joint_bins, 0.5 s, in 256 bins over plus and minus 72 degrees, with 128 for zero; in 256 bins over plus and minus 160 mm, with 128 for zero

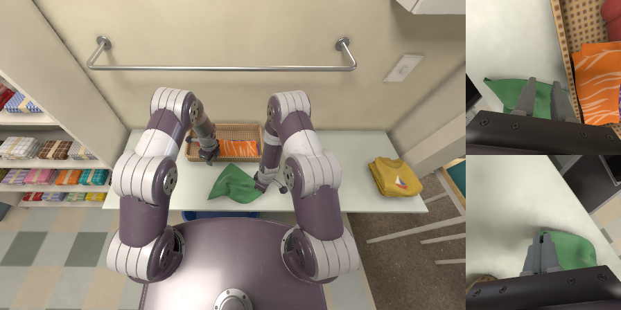R joints -11 58 11 118 2 -7 -49, 352 -135 45, -1 -1 -100, -85 53 0, 4. L joints -12 45 25 86 -1 23 -105, 470 102 109, 1 0 -100, 89 -47 1, 27. Torso joints 812. Base. Head 0 57. Camera 13 0 874, 54 0 -84, 0 -100 0

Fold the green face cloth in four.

135 126 131 131 122 124 116 11 117 133 127 123 128 130 137 73 128 128 128 128 128 128
